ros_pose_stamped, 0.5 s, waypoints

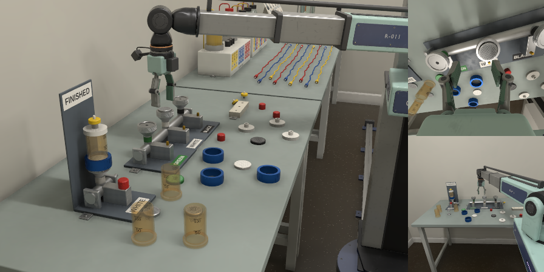R 361 -753 147, 0 0 -100, -98 22 0, 60. Base. Camera 1538 -229 560, -88 -30 -38, -32 95 0
pose: {position: {x: 0.3608, y: -0.7526, z: 0.1472}, orientation: {x: -0.625, y: 0.781, z: 0.000, w: 0.001}}
gripper: {position: 0.0599}
base: {forward: 0.0000, left: 0.0000, turn_left: 0.000}

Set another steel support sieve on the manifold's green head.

pose: {position: {x: 0.5614, y: -0.6868, z: 0.1659}, orientation: {x: -0.664, y: 0.748, z: 0.001, w: -0.003}}
